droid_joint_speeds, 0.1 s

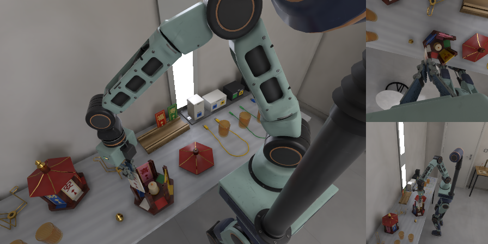R joints -33 25 27 107 -14 51 37, 295 382 285, -1 1 -100, 49 -87 -1, 2. Torso joints 432. Base. Camera -113 389 873, 61 -34 -71, -54 -84 -7

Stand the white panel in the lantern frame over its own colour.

[0.00, 0.08, -0.04, 0.06, -0.05, -0.13, 0.01, 1.00, 0.000, 0.000, 0.000, 0.00]
